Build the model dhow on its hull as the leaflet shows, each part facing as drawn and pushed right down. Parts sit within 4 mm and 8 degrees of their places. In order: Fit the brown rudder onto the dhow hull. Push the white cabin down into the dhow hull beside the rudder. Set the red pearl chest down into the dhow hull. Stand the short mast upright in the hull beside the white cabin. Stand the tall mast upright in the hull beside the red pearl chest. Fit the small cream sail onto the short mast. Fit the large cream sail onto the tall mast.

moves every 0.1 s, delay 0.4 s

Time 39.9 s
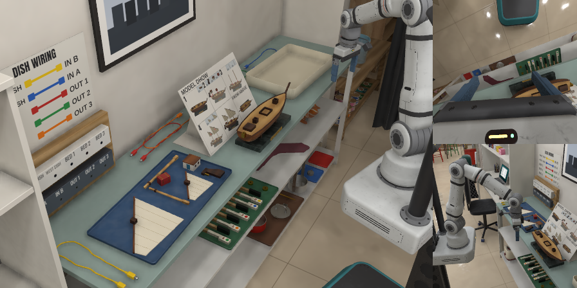C536 R622728680500600500426500432110e648630600

hold
B502500499
B508500498
B516500495
B524500491
B532499486
B538499483
B543499482
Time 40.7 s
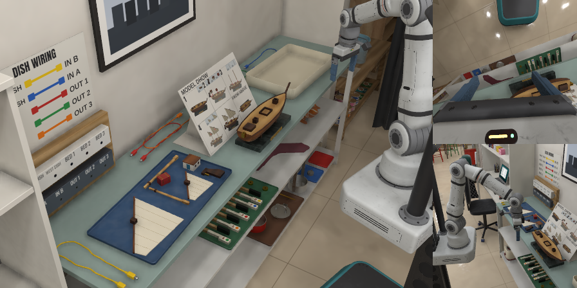C536 R620728683500600500426500433110e646630603

B546499480
B549499480
B549498479
B548498479
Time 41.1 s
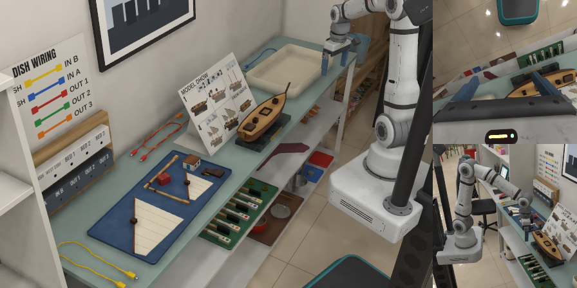C536 R613728696500600500424500435110e636630615

R501500500 B545497481
B541497484
R500500500 B536497488
B529496493
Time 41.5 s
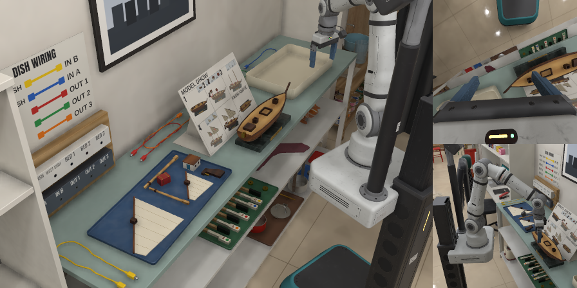C536 R606728711500600500422500438110e627630627

B521496499
B513495504
hold
hold
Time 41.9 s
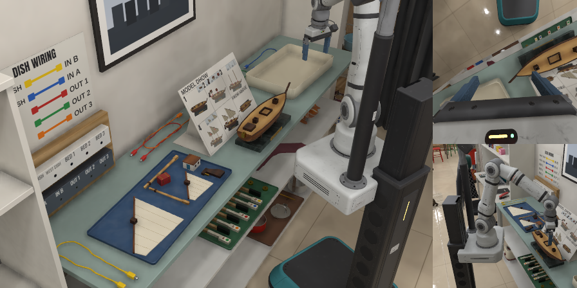C536 R601728727500600500418500442110e617630644

hold
hold
hold
R499489499500499500500 B500500500
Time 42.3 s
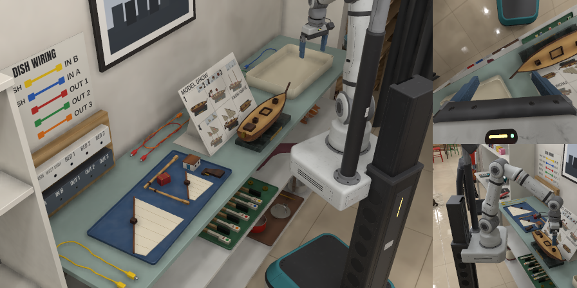C536 R600728730500600500418500442110e615630647

R498478497500498500500
R493467491499494500500
R486464486497490500500
R481469481496486501500
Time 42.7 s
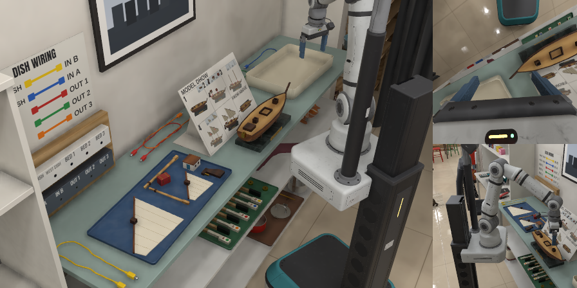C536 R600726729500600500419500442110e616630646

R478477476496483501500
R477484474496481501500
R476490474495481501460
R476494473495481501460
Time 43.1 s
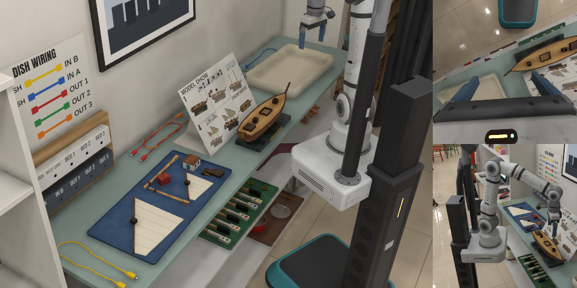C536 R594713724500600497427498431110e616628639

R476497473495481501460
R475498471495481501460
R474500471495481502461
R474502471494481502500
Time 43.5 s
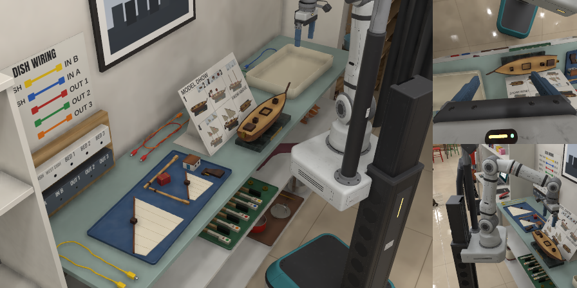C536 R584708713501600491449492414098e616628633

R474503471494481502500
R473504471495481502500
R473505470495481502500
R473506470495482502500
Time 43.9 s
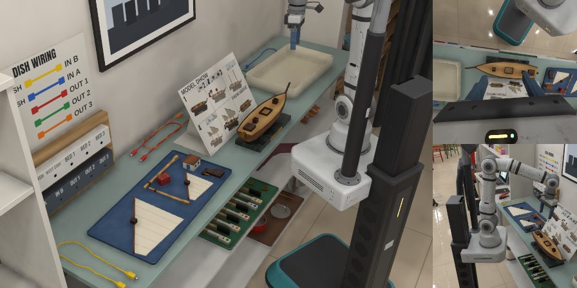C536 R573708700502599484476485404062e615627631

R473507470494482502500
R473508470494481503500
R473509470494481503500
R473509471494482503500
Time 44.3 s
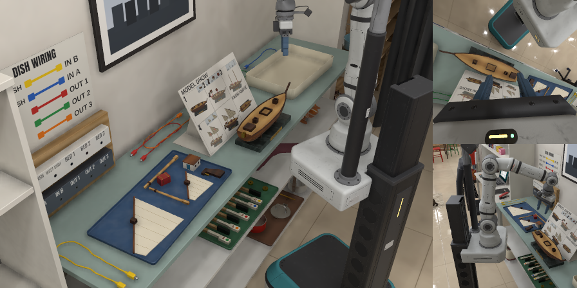C536 R562710687506597478503478403050e613627630

R473510471494482502500
R473511471494482502500
R472512471494482503500
R473512472494482503500
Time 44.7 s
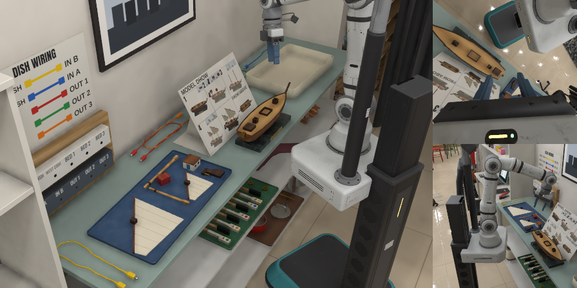C536 R550713675509596472531471410050e609628631

R473513472494482503500
R473514472493482503500
R473515473493482503500
R473515474493482504500
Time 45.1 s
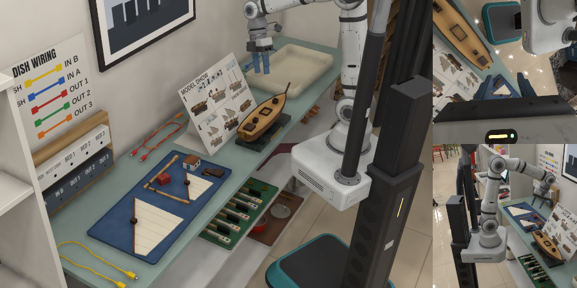C536 R538718662515593467555465424050e601629634

R474516474493482504500
R474517474493482503500
R474518475493482503500
R474518476492482503500
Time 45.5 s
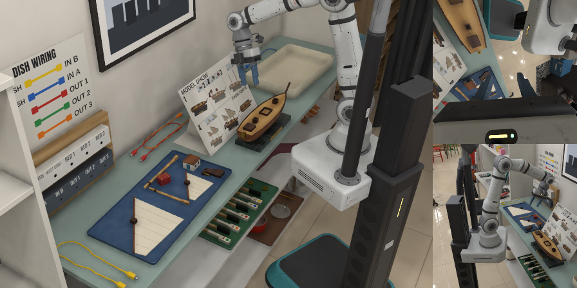C536 R527725651521591463574461446050e590632635

R476519477492483503500
R476520478492483503500
R476521480492483503500
R477522481492483503500
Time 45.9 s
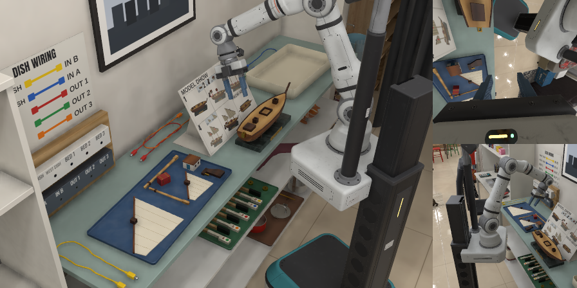C536 R516732640527588460587460472050e577638636

R478524482492483503500
R479525483491483503500
R479525485491483503500
R480526487491483503500
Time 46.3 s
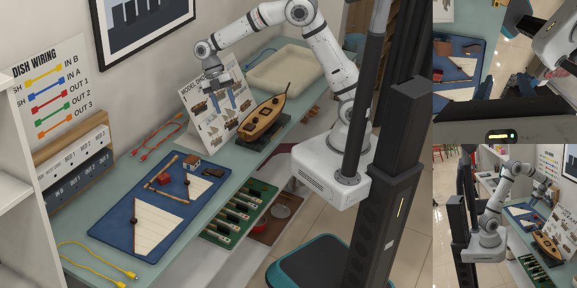C536 R505741631535584458592462500050e563646635

R482527489491483503500
R483529491490483503500
R485529493490483503500
R487530496490484503500
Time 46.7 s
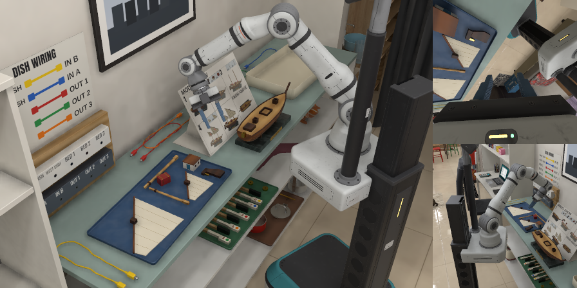C536 R496752625543580458590467529050e549657634

R488530497490484502500
R490530499490484502500
R491531501490484502500
R493532504490484502500
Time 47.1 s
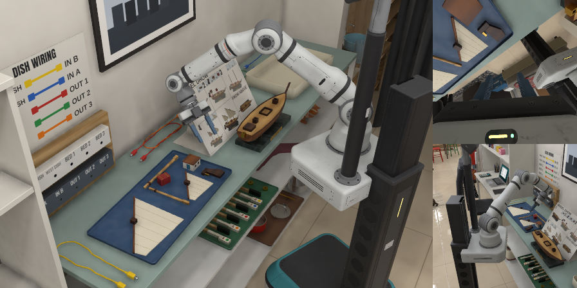C536 R490765622550576458580477555050e538671634

R495534505490484502500
R497536506490486502500
R500537507491488501500
R503532506495492501500
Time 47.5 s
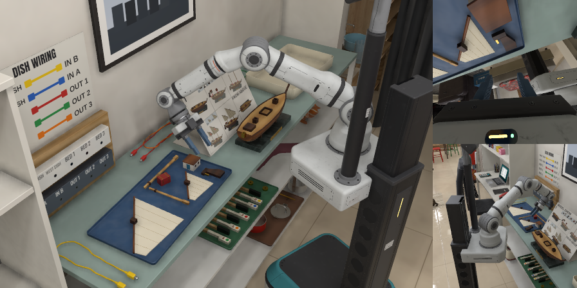C536 R486778622558571460565488575050e529687634

R503524503498496501500
R503512501
hold
R500500500500500500500
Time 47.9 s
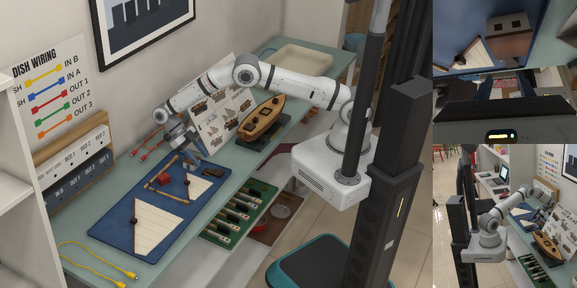C536 R485793625564567463551499586050e524702635

hold
hold
R502504499
R503508498
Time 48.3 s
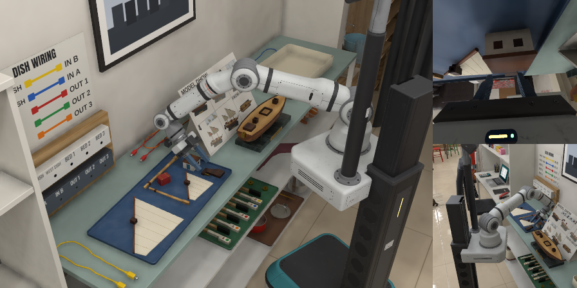C536 R486796625564567463550500587050e524704635

R503510498
R502509499
R502507499
R502506499
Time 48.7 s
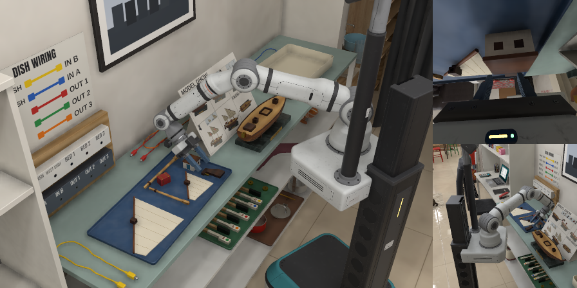C536 R486798625564567463550500587050e523705635

R502504499
R501503499
hold
hold
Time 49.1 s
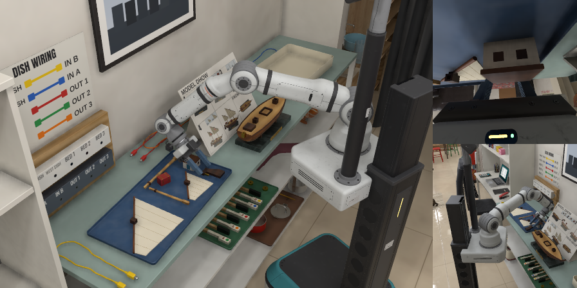C536 R487801624564567463550500587050e523706635

R500500500500500500474
hold
hold
hold
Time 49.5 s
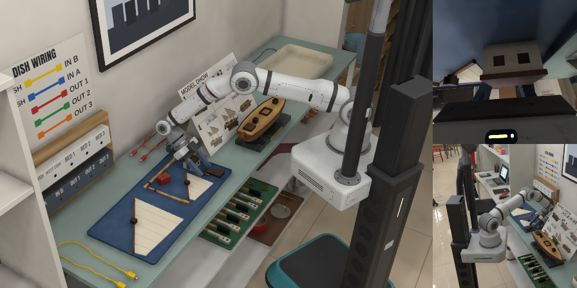C536 R487802624564567463550500587050e523707635

hold
hold
R500498500
R500491500
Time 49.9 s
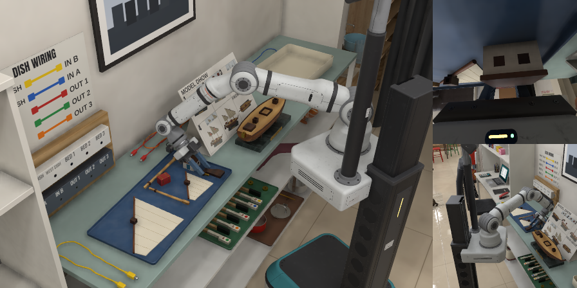C536 R487802624564567463550500587035e523707635

R501482500501501499500
R502474499504504498500
R503469497507507496500
R504469496509510495500
R504473497511512494500
R504477497513513493500
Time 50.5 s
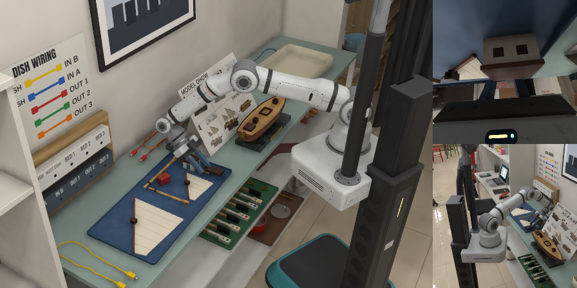C536 R488797624564567463551498586035e524701634

R504478497513514493500
R504478496513514493500
R505478497512513493500
R505479497512513493500
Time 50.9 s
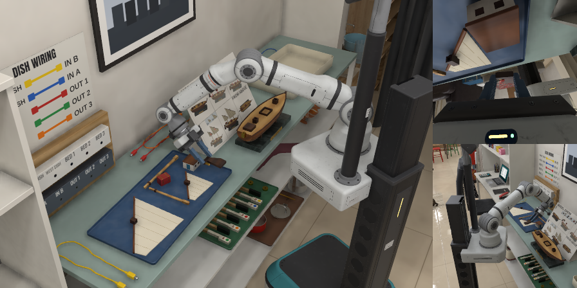C536 R489785623564568463563482576035e527691633

R505479496513513493500
R505478496513513493500
R506479497512513493500
R506480497512514494500
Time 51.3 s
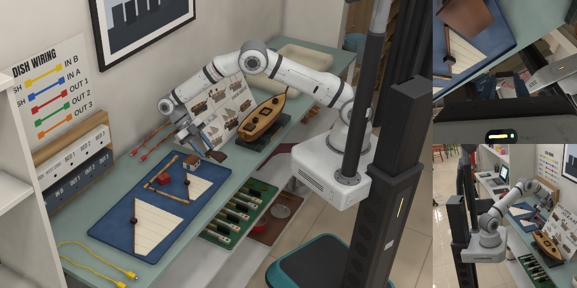C536 R491776621563568463574463557035e531683632

R506480497512514494500
R506480497512513493500
R506481498512513493500
R506481499512514493500
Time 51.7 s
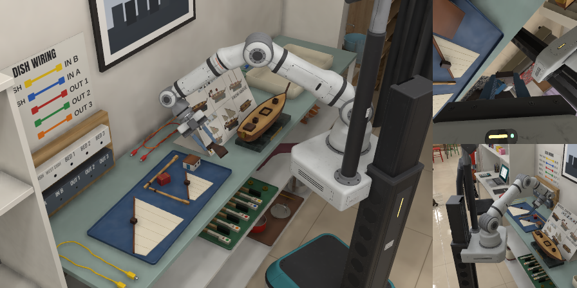C536 R493768620563569463578448536035e534677631

R508482499512514493500
R508483500512513493500
R508484500513513493500
R508486502513514493500
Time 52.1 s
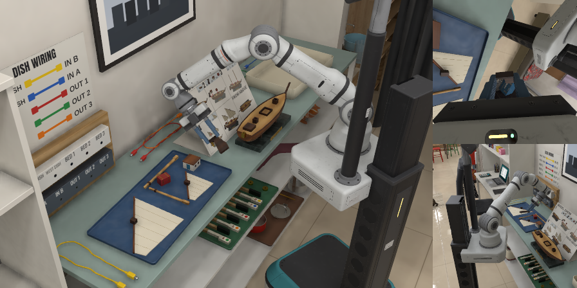C536 R496759619561570463576436506035e539669630

R509489503512514494500
R509492505512514494500
R509494506512514493500
R509497508512514493500
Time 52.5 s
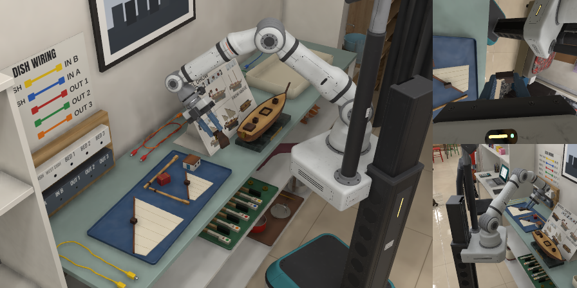C536 R499752619561570464568430478035e544663630

R510500510512514493500
R510502511512514493500
R508504512512513494500
R508506512512513494500
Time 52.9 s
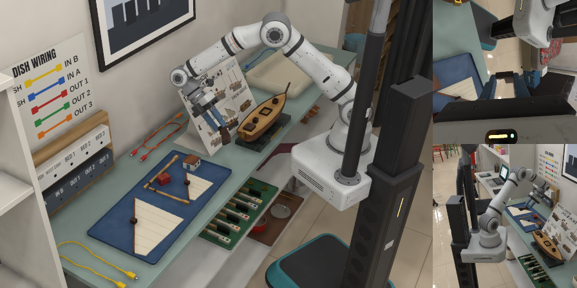C536 R503749621560571464554430452035e547659631

R508507513512514493500
R508508513512514493500
R507509513512514494500
R507509513512514494500
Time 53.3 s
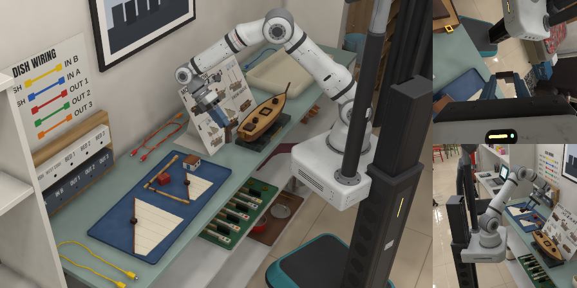C536 R507750626560572464535437431035e549657633

R508510514512514494500
R507510514512514494500
R507510515511514494500
R507510515511514494500
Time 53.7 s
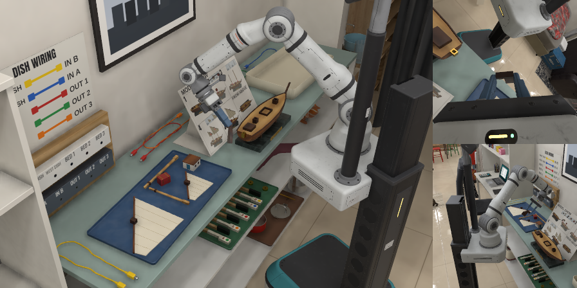C536 R510753631559572464516446417035e549657636

R507510515512514493500
R507510514512515493500
R507510514512515494500
R508510515512514494500
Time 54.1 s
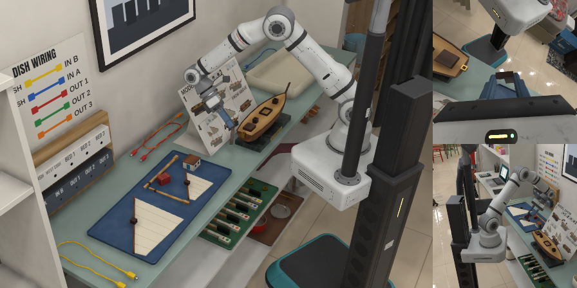C536 R513758638558573464490463408035e550658640

R508510516511514494500
R509511517510513494500
R510513518509511495500
R510513517507507497500
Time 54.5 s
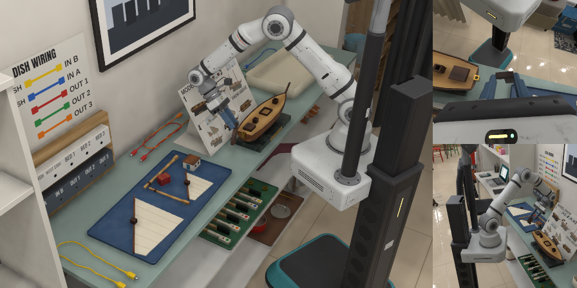C536 R516762643558574464469479407035e550659643

R509512515504504498500
R505507509
hold
hold
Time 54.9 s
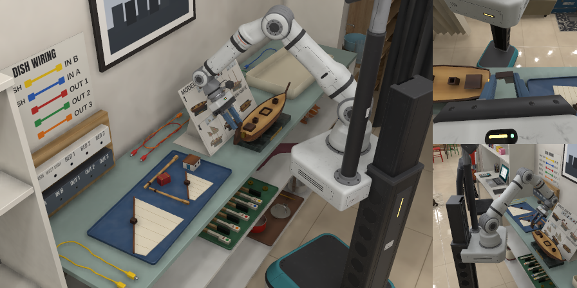C536 R520768651557574465450498414035e550661648

hold
R501500501
R501502502
R502504502500501500500
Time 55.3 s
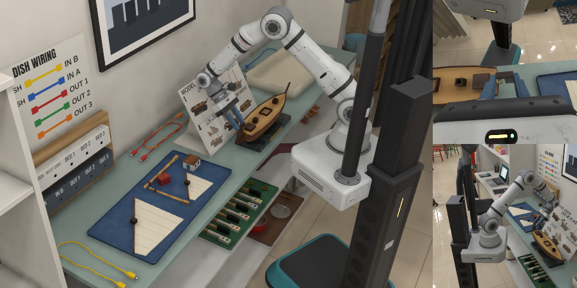C536 R522770654557574465448500415035e550662649

R502505502
R501504502
R501504501
R501505500
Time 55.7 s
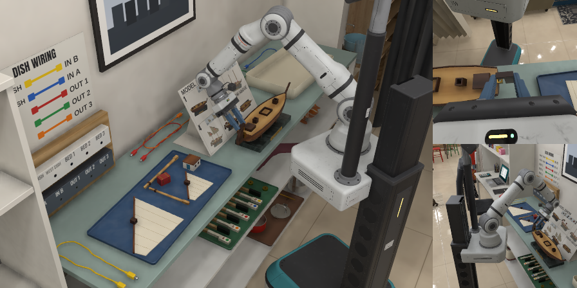C536 R522771655557574465448500415035e549662650

R500505500
R500505500
R500505500500500501500
R500505500
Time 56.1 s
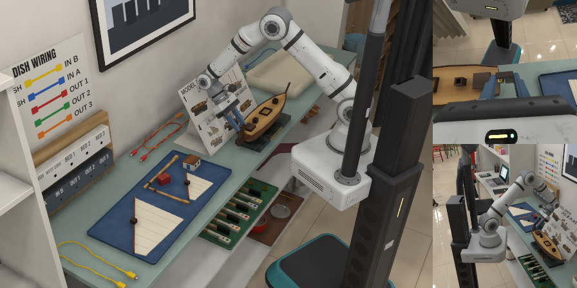C536 R523773656557574465447500415035e549663651

R500505500
R500505500
R500505500
R500505500
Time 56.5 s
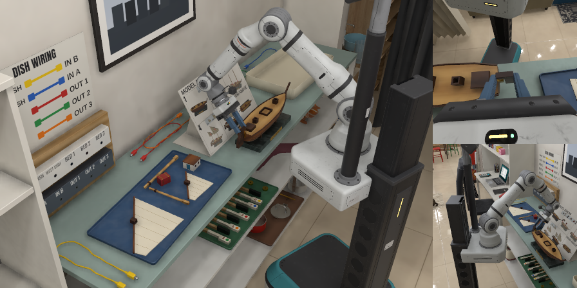C536 R523776656556575465447500415035e548664651

R500505500
R500505500
hold
hold
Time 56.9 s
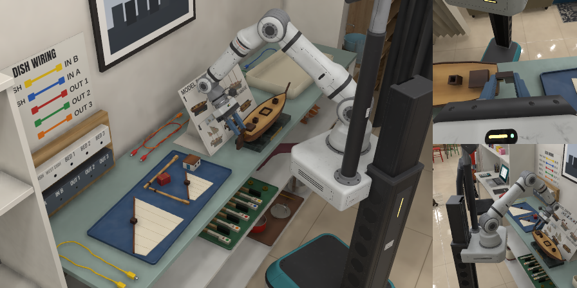C536 R523778656556575465447500415035e547665652

R500501500500500500510
R500501500500500500508
hold
R501501500
R500500500
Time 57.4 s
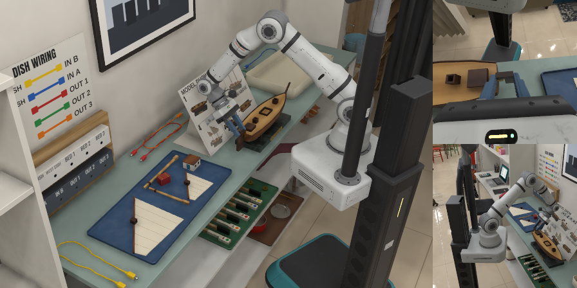C536 R523779656556575465447500415035e546666652

R497492502
R494482505
R491471507
R491462508500499501500
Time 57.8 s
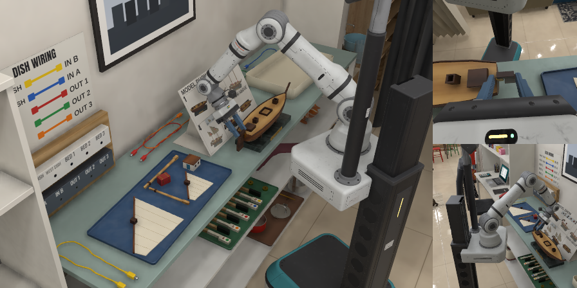C536 R523779656557575465447500415043e546666652

R494455509500496505500
R499451509499492510500
R509451508499490513500
R518455507499489514500
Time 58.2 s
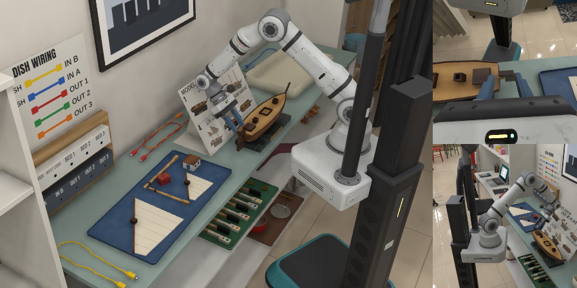C536 R520772657556575465447500415043e548664651

R530463505499490514500
R539474502499490513500
R544492499499490513500
R543510498499490512500
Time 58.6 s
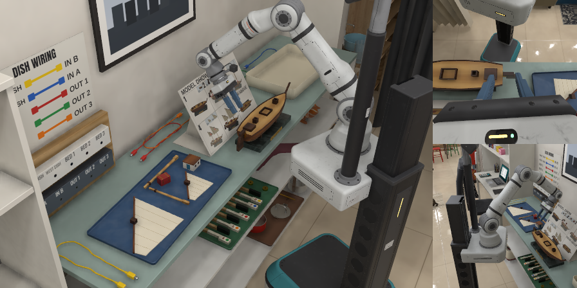C536 R521750662548583470458492410043e565647646

R533524498499492510500
R520532499500494508500
R509531499500496505500
R503524499
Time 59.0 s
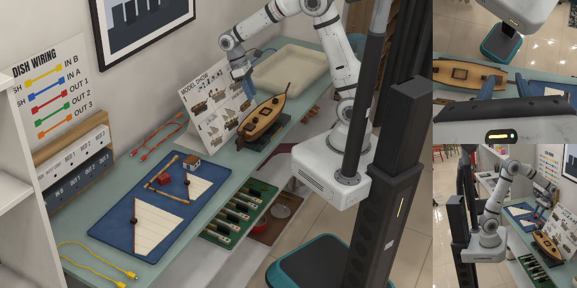C536 R538743662534591475475483405043e586635640

R501513500
hold
hold
hold
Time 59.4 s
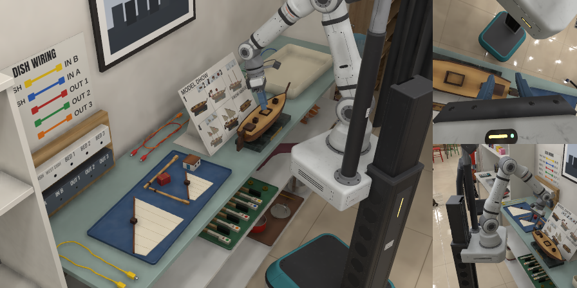C536 R546755662527593477484481403043e586635641

R500500500
B500500502
B500500507
B500500515
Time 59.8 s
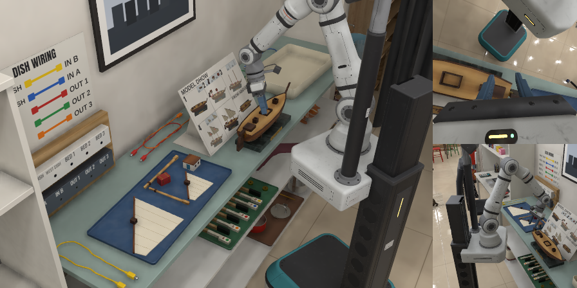C536 R546757662527594477484481403043e585635642

B500500525
R500500499 B500500535
B500501543
B501501550
B501501557
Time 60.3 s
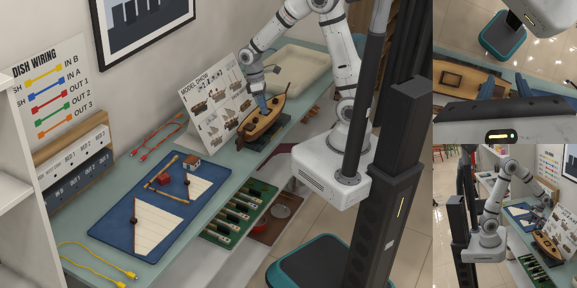C536 R545757660527594478486481403043e585635641

B501502565
R499500499500499500500 B501502574
B502503581
B502504586
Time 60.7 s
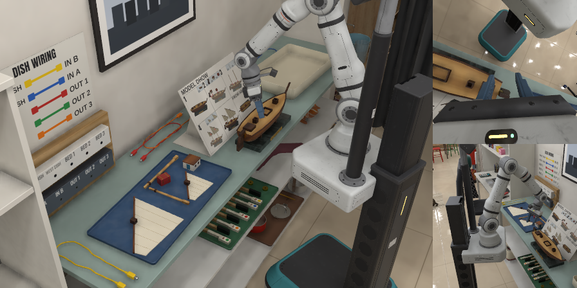C536 R541757652529594480495481402043e582635637

B501505592
B501506596
B500508597
B500509601
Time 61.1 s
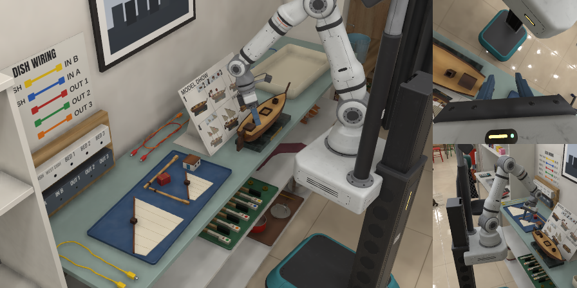C536 R535757638532594486512481403043e579635630

B499510606
R502499499 B501513609
B502515607
B500513606
